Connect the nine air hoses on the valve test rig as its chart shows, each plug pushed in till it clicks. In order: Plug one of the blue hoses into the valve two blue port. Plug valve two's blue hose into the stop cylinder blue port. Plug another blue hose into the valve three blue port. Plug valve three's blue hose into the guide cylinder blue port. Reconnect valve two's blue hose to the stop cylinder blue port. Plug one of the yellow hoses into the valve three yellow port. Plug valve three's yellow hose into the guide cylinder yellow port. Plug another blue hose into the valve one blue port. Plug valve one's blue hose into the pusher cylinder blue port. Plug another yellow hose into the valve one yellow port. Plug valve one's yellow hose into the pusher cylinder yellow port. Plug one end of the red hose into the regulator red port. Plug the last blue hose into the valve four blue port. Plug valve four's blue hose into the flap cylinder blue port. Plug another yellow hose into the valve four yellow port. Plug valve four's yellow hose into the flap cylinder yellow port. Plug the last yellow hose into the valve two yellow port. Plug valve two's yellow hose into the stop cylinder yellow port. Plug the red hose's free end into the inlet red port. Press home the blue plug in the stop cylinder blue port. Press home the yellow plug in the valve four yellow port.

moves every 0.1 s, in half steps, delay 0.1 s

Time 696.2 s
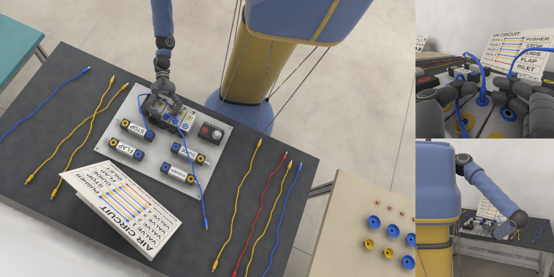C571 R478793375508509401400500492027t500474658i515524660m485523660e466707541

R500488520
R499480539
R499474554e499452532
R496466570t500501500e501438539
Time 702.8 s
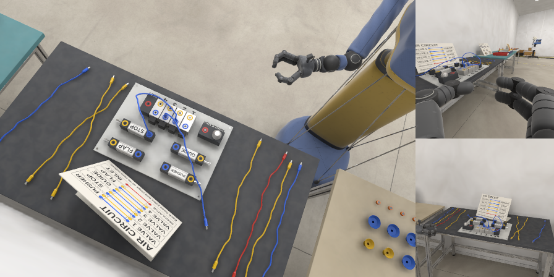C571 R603774430401511490491509599040t500468659i515530660m485531660e747716515

hold
hold
hold
hold
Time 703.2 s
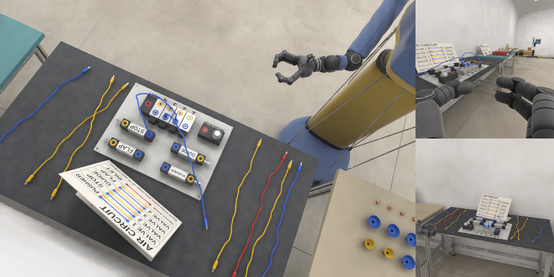C571 R602774430401511490491509599040t500468659i515530660m485531660e748716515

R492486473
R478478449498500499500
R465476424490500492500
R457478410480500485500
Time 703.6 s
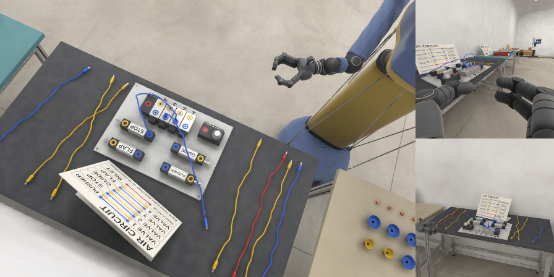C571 R599771421401512490492512599040t500468659i515530660m485531660e745722511

R453480404474500478500e453568463
R455486405471500475500e445570460
R457492406472500473500e444570453
R455494405470502472500e440576442
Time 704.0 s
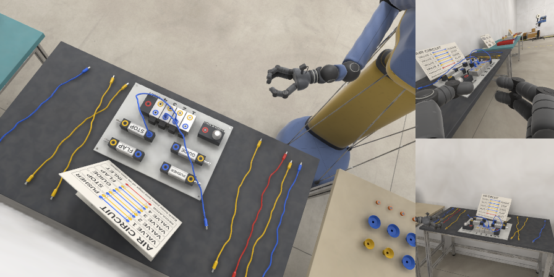C571 R589769402404526487496533594040t500468659i515530660m485531660e736738500

R455496407472502473500
R455500405473502471500
R455502407476502470500
R455502405475504468500
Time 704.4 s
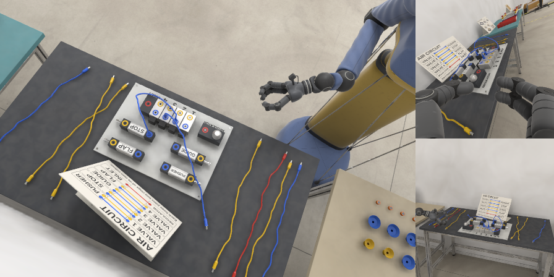C571 R579769382411541482506551586040t500468659i515530660m485531660e723754484

R455504407476504468500e412566415
R455506405476504468500e405560412
R453508406477506467500e405554406
R455508407480506465500e407550396
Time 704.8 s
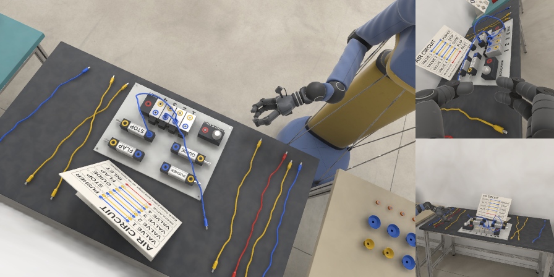C571 R569772363421557477522562576040t500468659i515530660m485531660e706767463

R455506407482506466500e408542389
R455508405484508465500e410538379
R453508404485510463500e401528374
R455510405487510464500e386516385
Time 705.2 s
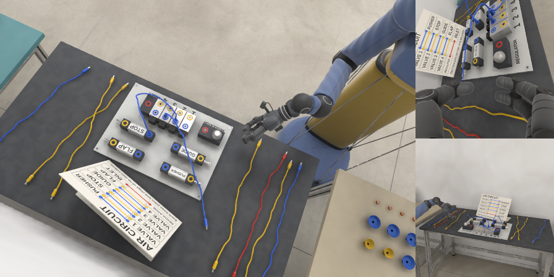C571 R560775343435571473542563566040t500468659i515530660m485531660e687775439

R453512404490512463500e358502410
R455512405491514464500e347490425
R455512407493516465500
R459514407496518464500
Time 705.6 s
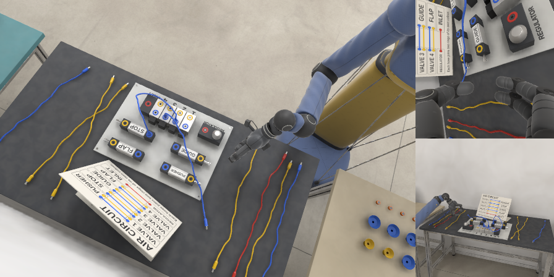C571 R550779323452584474563554556040t500468659i515530660m485531660e656773423

R459514407500518465500
R456514408501520466500
R460516409501522466500
R459516411503522467500
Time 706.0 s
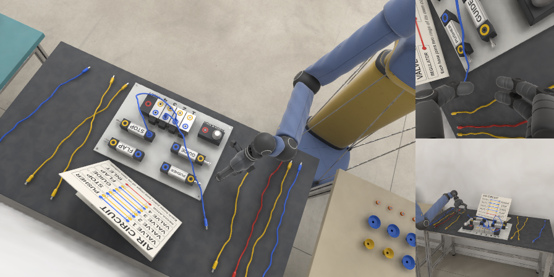C571 R540783304470593480582536544040t500468659i515530660m485531660e632765404

R463520413506522470500
R462520415509524473500
R462524415511526474500
R463526417510526476500
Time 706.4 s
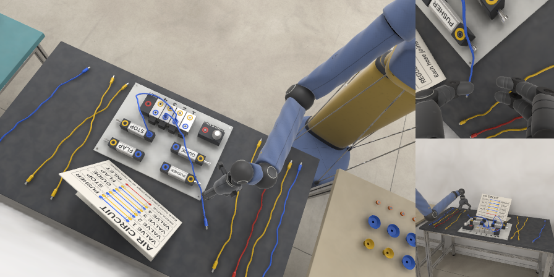C571 R532789286488599491594514530040t500468659i515530660m485531660e618754380

R465530418511524479500
R467532419511522483500
R473534426508514490500
R481536438e513430377
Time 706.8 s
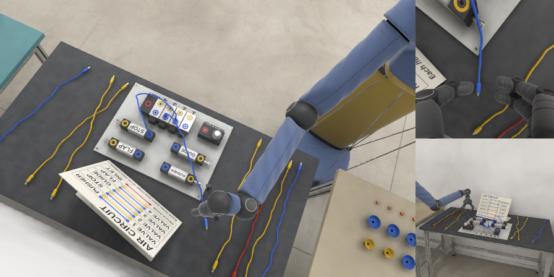C571 R524797270501600500599499516040t500468659i515530660m485531660e613738353

R492536458e522446401
R500530474e521460429
R505520489e515480459
hold
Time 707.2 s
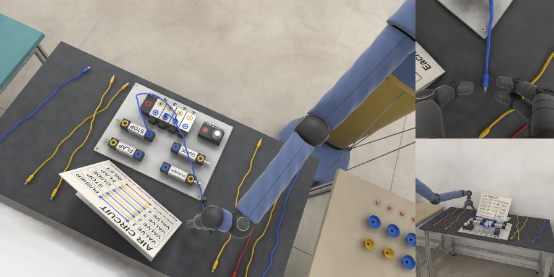C571 R523803263501600499599499516040t500468659i515530660m485531660e616730339

hold
hold
hold
hold
R504496506
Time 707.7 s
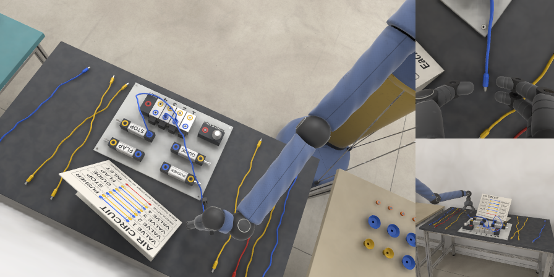C571 R523804263500600499599500516040t500468659i515530660m485531660e617730339

R505494509
hold
hold
hold
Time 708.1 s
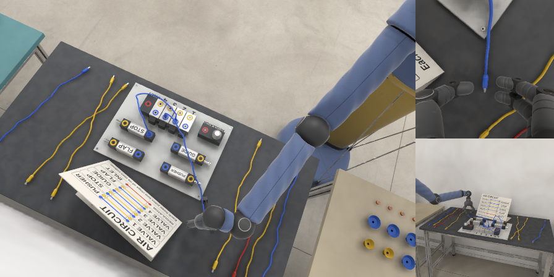C571 R523803264500600499599500516040t500468659i515530660m485531660e617731340

hold
R504504506t500506500i500495500m500495500
R504512510500502500500e506490485
R503518512i500495500m500495500e508488482
R502516510t500503500i500496500m500495500e506488481
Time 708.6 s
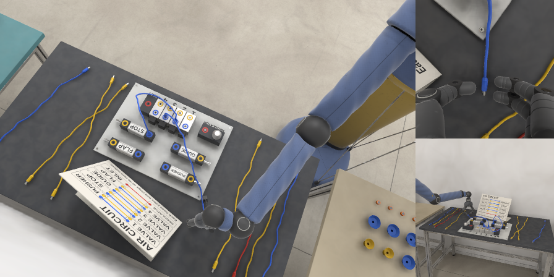C571 R523806265501600499599500515030t500473659i515526660m485526660e618731339

R501516507i500497500e505492483
R503514503t500502500e504492484
R504512502t500500499i500498499e505488483
R504508502t500501500i500499500e503484482
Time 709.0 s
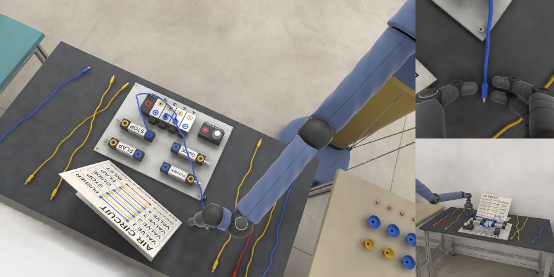C571 R523811266501600499599499515025t500475659i515523660m485523660e619731337

R502502501t500501499i500498499m500498499e500482480
R503500503t500501500i500500501m500500501e499484482
Rm500501500
Ri500501501
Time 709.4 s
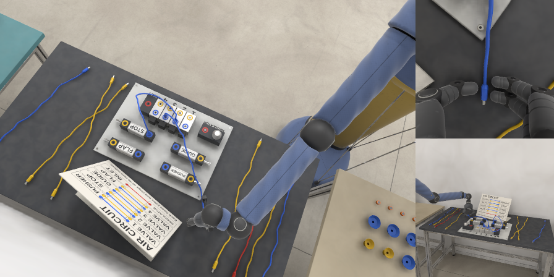C571 R523812266500600499599500515023t500476658i515522660m485522660e620729335

Rm500501500
Rt500505500i500496500m500495500
Rm500495500
Ri500495500m500495500
Rt500503500i500496500m500495500
